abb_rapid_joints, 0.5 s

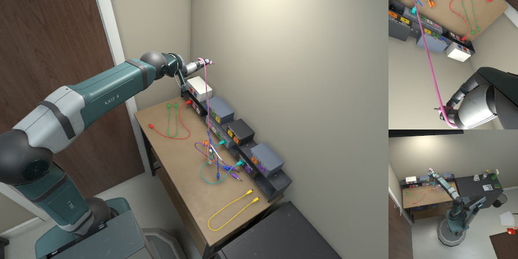R joints 66 -8 104 19 -135, 259 -530 556, -2 -100 5, 64 -5 -77, 0, tips 17 37 124, 16 58 125, 7 45 63. Torso joints 619. Base. Camera -283 -138 977, 54 -36 -76, -52 -85 3
MoveAbsJ [66.0,-7.8,103.7,19.2,-134.9], vmax, fine, tool0;
g_MoveTo 0.0;
Set_thumb [17.1,36.9,124.4];
Set_index [16.0,57.7,125.0];
Set_middle [6.7,45.2,62.9];
Set_torso [619.1];
Set_base [0.0,0.0,0.0];

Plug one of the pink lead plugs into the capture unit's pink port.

MoveAbsJ [66.1,-7.9,103.7,19.3,-134.9], vmax, fine, tool0;
g_MoveTo 0.6;
Set_thumb [18.0,59.3,115.4];
Set_index [20.2,36.6,116.0];
Set_middle [6.7,45.4,62.7];
Set_base [57.1,0.0,0.0];
